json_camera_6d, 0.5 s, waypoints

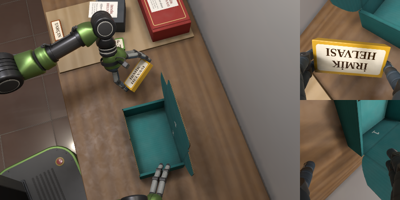R 52 283 1066, 37 -31 88, -11 -95 -29, 126, tips 0 -75 145, 12 74 147, -12 74 147. L -53 -98 1216, 61 37 70, -57 82 6, 116, tips 0 67 146, 12 -66 147, -12 -66 147. Base. Camera 1208, 0 -35 -94
{"right": {"position": [0.052, 0.283, 1.066], "rotation": [-0.924, -0.012, 0.381, -0.109, -0.949, -0.294], "gripper": 0.126, "thumb": [0.000, -0.075, 0.145], "index": [0.012, 0.074, 0.147], "middle": [-0.012, 0.074, 0.147]}, "left": {"position": [-0.053, -0.098, 1.216], "rotation": [0.547, 0.438, -0.713, -0.573, 0.817, 0.063], "gripper": 0.116, "thumb": [0.000, 0.067, 0.146], "index": [0.012, -0.066, 0.147], "middle": [-0.012, -0.066, 0.147]}, "base": [0.000, 0.000, 0.000]}

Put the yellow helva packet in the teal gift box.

{"right": {"position": [0.052, 0.283, 1.066], "rotation": [-0.924, -0.012, 0.381, -0.109, -0.949, -0.294], "gripper": 0.126, "thumb": [0.000, -0.075, 0.146], "index": [0.012, 0.074, 0.147], "middle": [-0.012, 0.074, 0.147]}, "left": {"position": [-0.058, -0.019, 1.161], "rotation": [0.884, -0.012, -0.467, -0.071, 0.985, -0.159], "gripper": 0.102, "thumb": [0.000, 0.058, 0.148], "index": [0.012, -0.058, 0.149], "middle": [-0.012, -0.059, 0.148]}, "base": [0.000, 0.000, 0.000]}
